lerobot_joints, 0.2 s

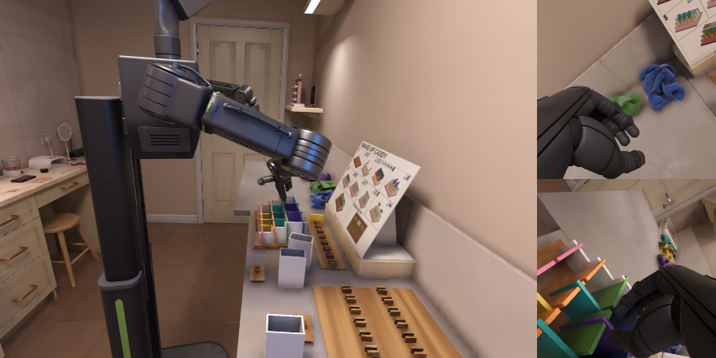R joints 70 15 -106 99 33 -37 24, 431 121 123, 30 4 -95, 13 99 9, 13, tips 13 27 104, 20 52 105, 5 52 105, -8 34 55, -18 32 49. L joints 54 104 -57 133 72 -52 40, 401 379 325, 0 0 -100, -100 0 0, 13, tips 13 -26 105, 20 -52 105, 5 -52 105, -9 -34 55, -18 -32 50. Torso joints 934. Base. Camera 146 -783 497, 23 93 -30, 97 -22 4
{"right_j1.pos": 69.8, "right_j2.pos": 14.8, "right_j3.pos": -106.0, "right_j4.pos": 99.3, "right_j5.pos": 32.9, "right_j6.pos": -36.9, "right_j7.pos": 23.8, "right_grip.pos": 16, "right_thumb_x.pos": 12.7, "right_thumb_y.pos": 26.8, "right_thumb_z.pos": 104.1, "right_index_x.pos": 19.5, "right_index_y.pos": 52.4, "right_index_z.pos": 105.5, "right_middle_x.pos": 5.1, "right_middle_y.pos": 52.4, "right_middle_z.pos": 105.0, "right_ring_x.pos": -8.1, "right_ring_y.pos": 33.8, "right_ring_z.pos": 55.0, "right_little_x.pos": -17.8, "right_little_y.pos": 32.4, "right_little_z.pos": 49.2, "left_j1.pos": 53.8, "left_j2.pos": 104.1, "left_j3.pos": -56.9, "left_j4.pos": 132.8, "left_j5.pos": 71.5, "left_j6.pos": -51.9, "left_j7.pos": 40.1, "left_grip.pos": 17, "left_thumb_x.pos": 12.5, "left_thumb_y.pos": -26.1, "left_thumb_z.pos": 104.8, "left_index_x.pos": 20.0, "left_index_y.pos": -52.2, "left_index_z.pos": 105.4, "left_middle_x.pos": 5.2, "left_middle_y.pos": -51.9, "left_middle_z.pos": 105.4, "left_ring_x.pos": -8.6, "left_ring_y.pos": -34.0, "left_ring_z.pos": 55.4, "left_little_x.pos": -17.7, "left_little_y.pos": -32.5, "left_little_z.pos": 49.8, "t1.pos": 933.8, "forward.pos": 0.0, "left.pos": 0.0, "turn_left.pos": 0.0}

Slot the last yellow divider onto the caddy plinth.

{"right_j1.pos": 74.6, "right_j2.pos": 11.5, "right_j3.pos": -108.7, "right_j4.pos": 86.0, "right_j5.pos": 43.9, "right_j6.pos": -27.5, "right_j7.pos": 15.5, "right_grip.pos": 17, "right_thumb_x.pos": 12.0, "right_thumb_y.pos": 26.6, "right_thumb_z.pos": 103.9, "right_index_x.pos": 19.6, "right_index_y.pos": 52.3, "right_index_z.pos": 105.5, "right_middle_x.pos": 4.6, "right_middle_y.pos": 52.0, "right_middle_z.pos": 105.0, "right_ring_x.pos": -8.6, "right_ring_y.pos": 34.3, "right_ring_z.pos": 54.7, "right_little_x.pos": -17.5, "right_little_y.pos": 32.5, "right_little_z.pos": 49.4, "left_j1.pos": 53.8, "left_j2.pos": 104.2, "left_j3.pos": -57.0, "left_j4.pos": 132.8, "left_j5.pos": 71.6, "left_j6.pos": -51.9, "left_j7.pos": 40.0, "left_grip.pos": 17, "left_thumb_x.pos": 12.1, "left_thumb_y.pos": -26.1, "left_thumb_z.pos": 104.5, "left_index_x.pos": 20.0, "left_index_y.pos": -52.2, "left_index_z.pos": 105.6, "left_middle_x.pos": 4.3, "left_middle_y.pos": -52.7, "left_middle_z.pos": 105.6, "left_ring_x.pos": -8.7, "left_ring_y.pos": -33.8, "left_ring_z.pos": 55.6, "left_little_x.pos": -17.4, "left_little_y.pos": -32.4, "left_little_z.pos": 49.7, "t1.pos": 933.8, "forward.pos": -0.1, "left.pos": 0.0, "turn_left.pos": 0.0}
